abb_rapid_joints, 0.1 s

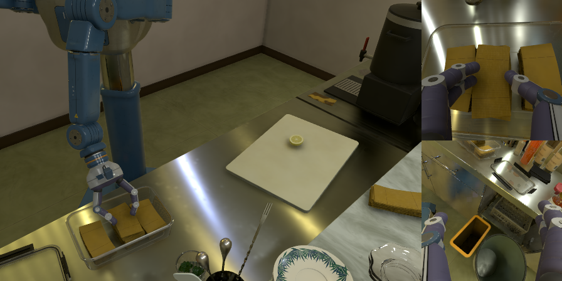R joints 111 37 67 49 -68 -68, 624 -322 166, 29 81 -52, 94 -12 33, 126, tips 0 -75 146, 12 74 147, -12 74 147. L joints 110 -18 88 -92 -32 -130, 646 228 62, 47 49 -73, 62 -78 -12, 37, tips 0 27 145, 12 -25 146, -12 -29 147. Torso joints 838. Camera 1290 490 816, -80 -5 -60, -9 100 4
T_ROB_R: MoveAbsJ [111.2,37.0,67.0,48.9,-67.8,-67.6], vmax, fine, tool0;
T_ROB_R: g_MoveTo 126.1;
T_ROB_R: Set_thumb [0.0,-74.9,145.6];
T_ROB_R: Set_index [11.5,73.6,146.7];
T_ROB_R: Set_middle [-11.5,73.6,146.7];
T_ROB_L: MoveAbsJ [110.1,-17.7,87.9,-92.3,-31.9,-130.1], vmax, fine, tool0;
T_ROB_L: g_MoveTo 37.3;
T_ROB_L: Set_thumb [0.0,27.4,145.4];
T_ROB_L: Set_index [11.5,-24.7,145.6];
T_ROB_L: Set_middle [-11.5,-29.5,146.8];
Set_torso [838.1];

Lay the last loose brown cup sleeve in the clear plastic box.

T_ROB_L: MoveAbsJ [109.9,-17.7,87.7,-92.2,-32.0,-130.2], vmax, fine, tool0;
T_ROB_L: g_MoveTo 22.0;
T_ROB_L: Set_thumb [0.0,24.6,144.8];
T_ROB_L: Set_index [11.5,-25.1,145.7];
T_ROB_L: Set_middle [-11.5,-25.2,145.9];
